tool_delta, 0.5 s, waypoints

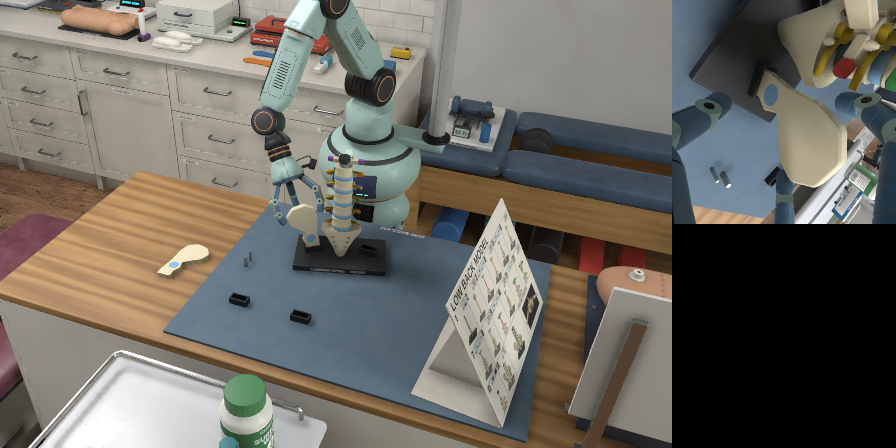R -62 923 1374, 35 78 -51, 9 -57 -82, 98, tips 0 -58 147, 49 28 147, -49 29 147. Base. Camera 1054, 2 57 82, 100 -3 0

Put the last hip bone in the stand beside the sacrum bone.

R495500470499499506501t500500500i500500500m500500500 B500500500
